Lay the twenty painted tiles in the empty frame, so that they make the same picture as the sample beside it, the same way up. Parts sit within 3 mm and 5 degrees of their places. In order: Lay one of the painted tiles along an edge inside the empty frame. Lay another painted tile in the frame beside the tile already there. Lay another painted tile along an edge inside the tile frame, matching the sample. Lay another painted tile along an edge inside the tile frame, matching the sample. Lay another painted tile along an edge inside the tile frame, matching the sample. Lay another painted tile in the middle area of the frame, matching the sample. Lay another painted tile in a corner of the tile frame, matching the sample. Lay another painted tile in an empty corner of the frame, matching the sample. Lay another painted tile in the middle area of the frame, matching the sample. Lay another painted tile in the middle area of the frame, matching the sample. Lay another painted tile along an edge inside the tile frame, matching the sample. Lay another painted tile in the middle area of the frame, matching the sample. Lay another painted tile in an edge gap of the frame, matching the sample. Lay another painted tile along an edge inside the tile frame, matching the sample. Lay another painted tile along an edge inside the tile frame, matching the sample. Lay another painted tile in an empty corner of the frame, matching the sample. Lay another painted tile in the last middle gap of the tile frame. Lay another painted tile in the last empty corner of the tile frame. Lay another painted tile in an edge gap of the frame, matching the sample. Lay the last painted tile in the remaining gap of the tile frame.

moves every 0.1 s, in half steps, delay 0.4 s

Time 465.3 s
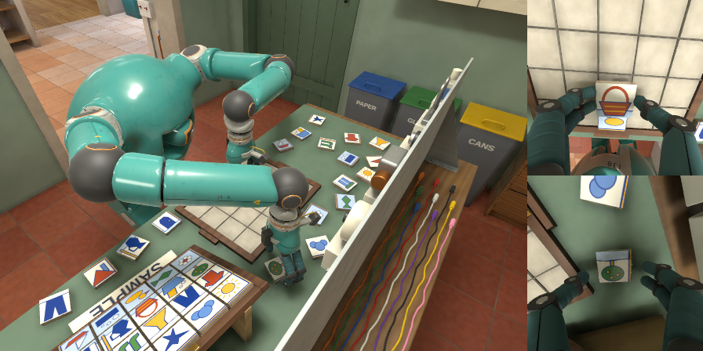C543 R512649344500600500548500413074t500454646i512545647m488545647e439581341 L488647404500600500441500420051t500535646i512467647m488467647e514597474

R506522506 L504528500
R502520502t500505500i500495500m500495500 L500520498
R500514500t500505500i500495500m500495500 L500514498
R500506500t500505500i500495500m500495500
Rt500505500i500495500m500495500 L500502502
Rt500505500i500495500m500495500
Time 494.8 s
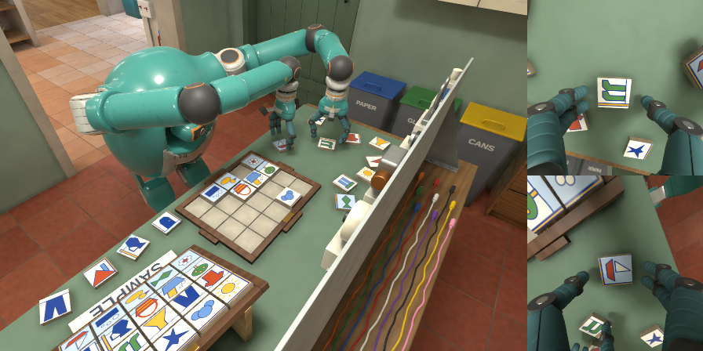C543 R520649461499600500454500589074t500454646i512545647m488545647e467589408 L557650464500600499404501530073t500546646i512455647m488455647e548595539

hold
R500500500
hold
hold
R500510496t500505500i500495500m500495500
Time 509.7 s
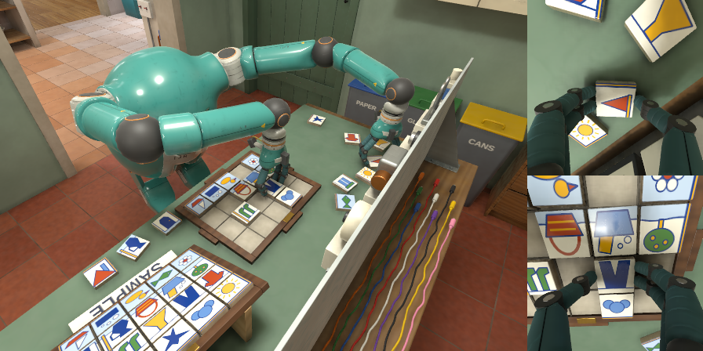C543 R509652407500600500559500581051t500466645i512534647m488534647e444587372 L594655441500600500600500505051t500534645i512466647m488466647e553595505

R489474493t500496500i500505500m500505500 L456460467500532500500
R475470486500498500500t500490500i500509500m500510500 L437462452500546500500
R452472471500496500500m500508500e454480471 L418472440500558500500e492480472
R431476459500494500500e433480459 L405480430500568500500e489482463
R412480446500492500500e412486450 L401486427500572500500
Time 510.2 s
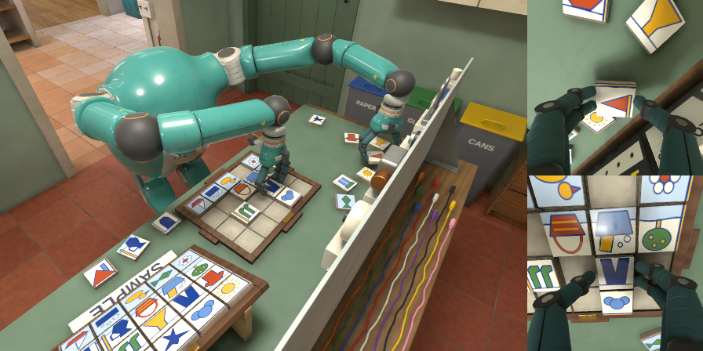C543 R508648407500600500559500581058t500462646i512537647m488537647e443586372 L588647437500600500600500492051t500534645i512466647m488467647e552591504

R400484439500492500500e398492449 L401492427500572500500
R395490437500492502500e389494454 L401496425500572500500
R393496437500492502500 L401498425500572500500
R393498435500492502500 L401500427500572502500
R395500435500490502500 L401500427500572502500
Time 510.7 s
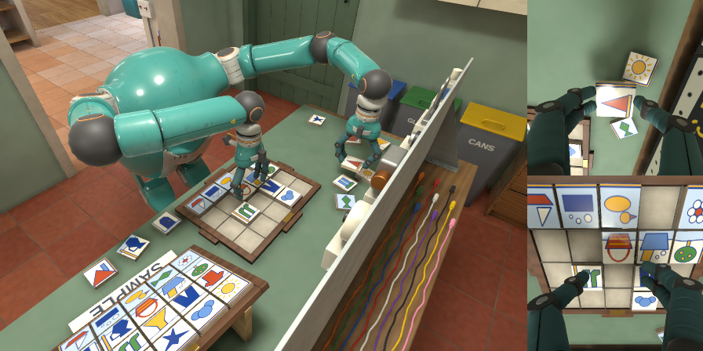C543 R488642395501600499554500584074t500454645i512544647m488545647e422581360 L563642419500600500576500435051t500534645i512466647m488467647e549587493

R395502437500490502500e377506492 L401502427500572500500
R395506437500492502500 L403506427498572500500
R395508437500492500500 L403510429498572500500
R395512437500492500500 L403512429500572500500
R400516441500492502500 L407516430500568500500
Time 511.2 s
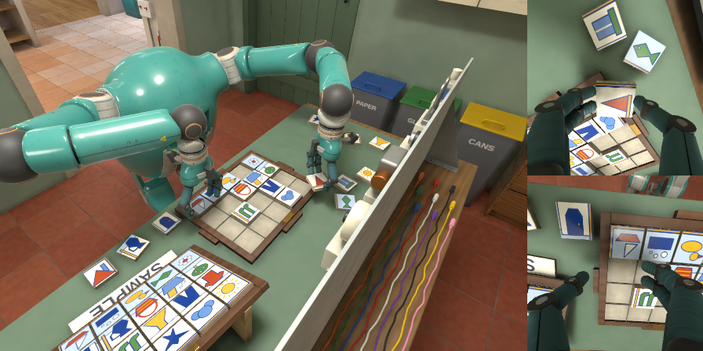C543 R459642377500600500547500588074t500454645i512545647m488545647e389583353 L536642398500600500517500401051t500534645i512466647m488467647e542588473

R410520446498492502500 L415520438498560500500
R431520459 L437520452498548500500
R452518471500496500500 L456520467500534500500
R475512484 L475514480500518500500
R489508493 L489508491498508500500
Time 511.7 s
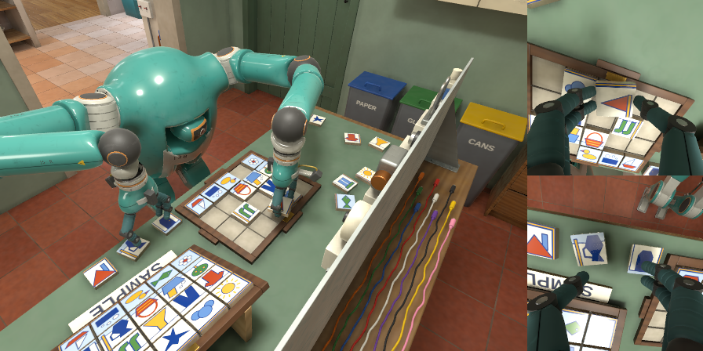C543 R432646361500600500540500592074t500454645i512545647m488545647e357588359 L510646380500600500454500411051t500534645i512466647m488467647e527592453

hold
R500500500
L500500500
hold
hold
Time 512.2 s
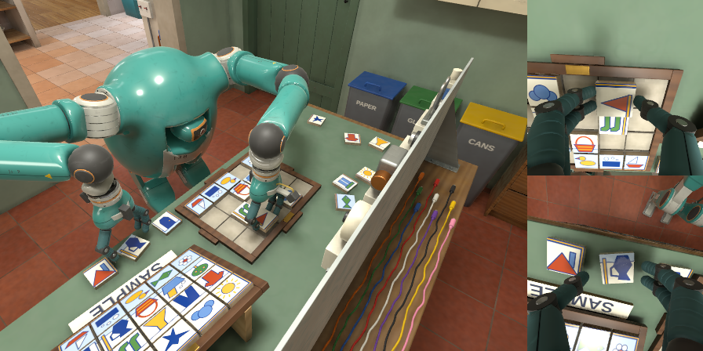C543 R424649357500600500538500592074t500454645i512545647m488545647e350589363 L503649375500600500439500421051t500534645i512466647m488467647e521594448

hold
R500512504t500505500i500495500m500496500 L500504500
R500522506500498500500 L498510500502500500500
R500524506t500505500m500496500 L498516500
R500520502t500505500i500495500m500495500 L500518500
R500514500t500505500i500495500m500495500 L500514500
R500508500t500505500i500495500m500495500
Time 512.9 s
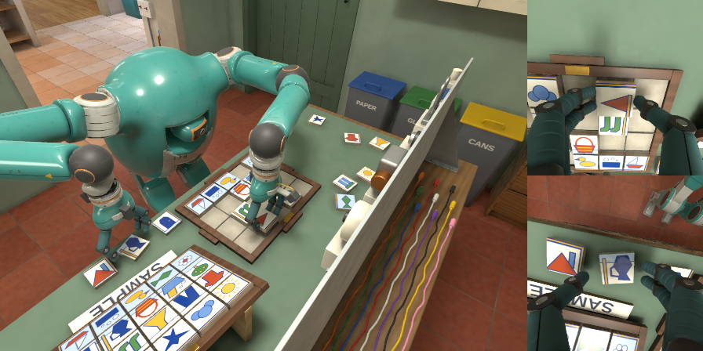C543 R425650357500600500538500593070t500456646i512543647m488544647e350589362 L503650375500600499439500421051t500534645i512466647m488467647e522595448

Rt500505500i500495500m500495500 L498502500
Rt500505500i500495500m500495500
Rt500505500i500495500m500494500
Rt500499500i500500499m500494500
Rt500503499i500498499m500498499
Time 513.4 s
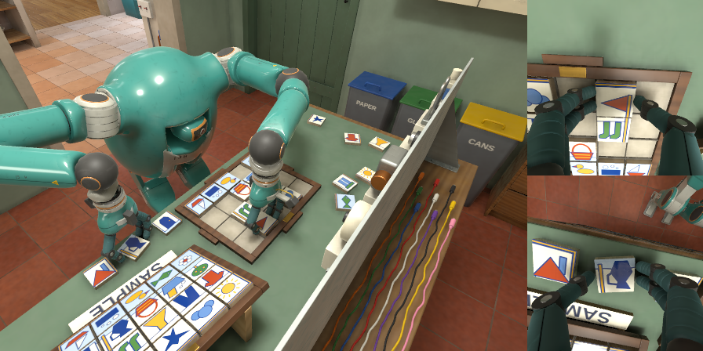C543 R425654357500600500537500593056t500463646i512536647m488537647e350589362 L503653375500600500439500421051t500534645i512466647m488467647e522596447

Rt500507499i500495499m500496499
Rt500510498i500494499 Lt500494499i500505499m500505499
R500490500m500495499 Lt500498500i500502500m500502500
R502478502i500494499m500494499 Lt500501500i500499500m500499500
R510468505500502500500 L500490500t500502500i500498500m500498500
R521464513 L502480502t500503500i500496500m500496500
R542464527502506500500 L510472503500492500500t500504500i500495500m500495500
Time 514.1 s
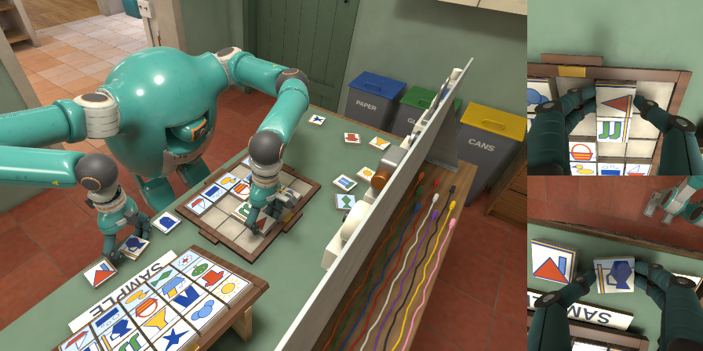C543 R425654357500600500537500593051t500466645i512534646m488534647e350589362 L503653375500600500439500421051t500535645i512466647m488467647e522596447

R561468540504508498500e556484476 L521468509500478500500t500509500i500490500m500490500
R580474549506510498500 L537468515500460500500t500508500i500492500
R590480556506512496500 L554470522500444500500
R594492560506512496500 L568478527500428500500e533482536
R594498560506512496500 L578484531500416500500e535484538
